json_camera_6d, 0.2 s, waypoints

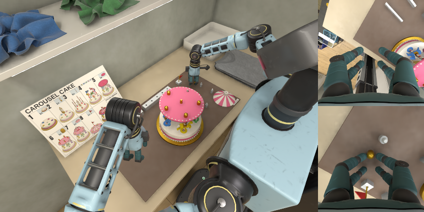R 221 -161 1104, 6 62 79, -1 79 -62, 19, tips 18 -17 131, 19 18 131, -19 18 131, -19 -18 131. L -73 151 582, 6 61 79, 17 -78 60, 32, tips 19 24 131, 19 -24 131, -19 -24 131, -19 24 131. Base. Camera 1664, -6 -61 -79
{"right": {"position": [0.221, -0.161, 1.104], "rotation": [0.998, -0.027, -0.056, -0.014, 0.787, -0.616], "gripper": 0.019, "thumb": [0.018, -0.017, 0.131], "index": [0.019, 0.018, 0.131], "middle": [-0.019, 0.018, 0.131], "ring": [-0.019, -0.018, 0.131]}, "left": {"position": [-0.073, 0.151, 0.582], "rotation": [-0.984, -0.097, 0.150, 0.168, -0.784, 0.598], "gripper": 0.032, "thumb": [0.019, 0.024, 0.131], "index": [0.019, -0.024, 0.131], "middle": [-0.019, -0.024, 0.131], "ring": [-0.019, 0.024, 0.131]}, "base": [0.000, 0.000, 0.000]}

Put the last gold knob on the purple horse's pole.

{"right": {"position": [0.221, -0.157, 1.109], "rotation": [0.998, -0.027, -0.055, -0.012, 0.788, -0.615], "gripper": 0.011, "thumb": [0.018, -0.013, 0.131], "index": [0.019, 0.013, 0.131], "middle": [-0.019, 0.013, 0.131], "ring": [-0.019, -0.013, 0.131]}, "left": {"position": [-0.072, 0.151, 0.581], "rotation": [-0.984, -0.097, 0.150, 0.168, -0.784, 0.598], "gripper": 0.032, "thumb": [0.019, 0.024, 0.131], "index": [0.019, -0.025, 0.131], "middle": [-0.019, -0.024, 0.131], "ring": [-0.019, 0.024, 0.131]}, "base": [0.000, 0.000, 0.000]}
